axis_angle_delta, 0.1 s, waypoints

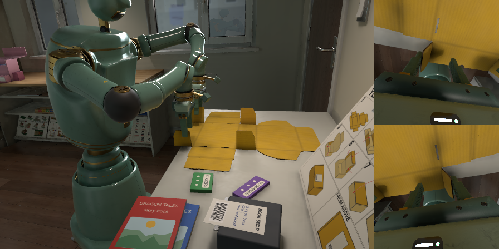R 463 -106 67, 0 7 -100, 0 -100 -7, 64. L 460 110 68, -2 -7 -100, 0 -100 7, 64. Base. Camera 700 -969 440, -25 90 -37, 97 24 -6

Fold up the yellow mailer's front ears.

right position: 0.5 2.2 0.0; rotation: 1.00 -0.08 0.00 2.9; gripper: 4.7
left position: 0.5 -1.9 0.0; rotation: -1.00 -0.04 0.00 5.9; gripper: 4.7
base: 0.0 0.0 0.0
